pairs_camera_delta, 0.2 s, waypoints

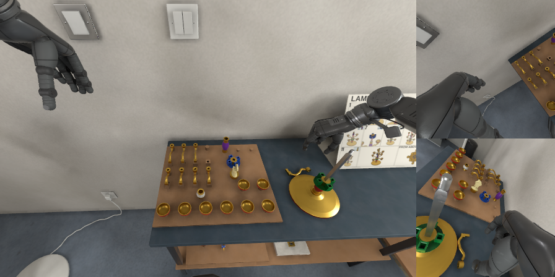R 384 39 604, -2 74 68, -98 -16 15, 37, tips 15 11 124, 15 82 125, 7 44 74, -10 40 66, -22 39 60. L -276 -89 340, 1 87 48, 8 48 -87, 96, tips 15 12 123, 21 -106 124, 4 -106 125, -13 -107 122, -28 -104 102. Base. Head -5 39. Camera 582, 1 -72 -69

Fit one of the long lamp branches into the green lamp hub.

R: position x=+2 y=+7 z=+35 rotation rx=+0.9 ry=+5.0 rz=+4.2 grip=-1 thumb thumb_x=-1 thumb_y=+0 thumb_z=+0 index index_x=+0 index_y=+0 index_z=+0 middle middle_x=+0 middle_y=+0 middle_z=-1 ring ring_x=+0 ring_y=+0 ring_z=+0 little little_x=+0 little_y=+0 little_z=+0 | L: position x=+0 y=+0 z=+0 rotation rx=+0.5 ry=+0.1 rz=+0.0 | base forward=+0 left=+0 turn_left=+0.0
